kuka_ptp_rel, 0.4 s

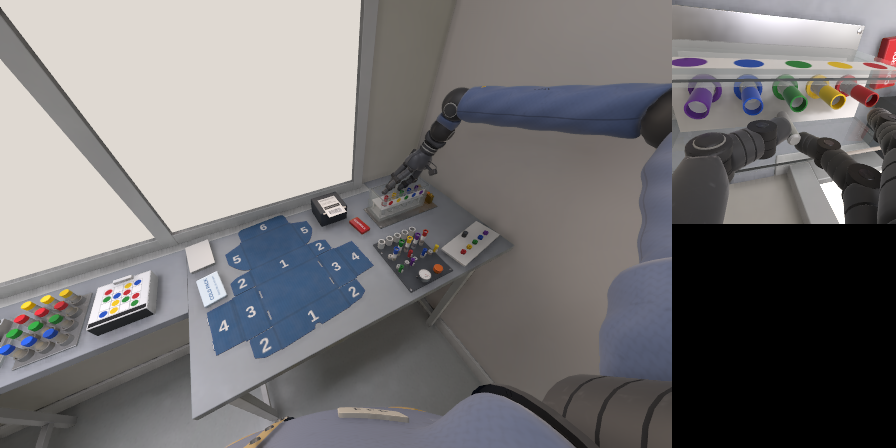R joints 106 53 -116 87 -59 22 19, 873 -395 109, 11 34 -93, -33 90 29, 38, tips 0 -4 175, 15 91 178, -15 21 178. Torso joints 749. Base. Camera 138 -20 667, 70 -10 -71, -14 -99 0

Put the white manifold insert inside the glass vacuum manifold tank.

GRIP(58.2)
SET_thumb({thumb_x 0.0, thumb_y -41.3, thumb_z 12.6})
SET_middle({middle_x 0.0, middle_y 34.3, middle_z 11.1})
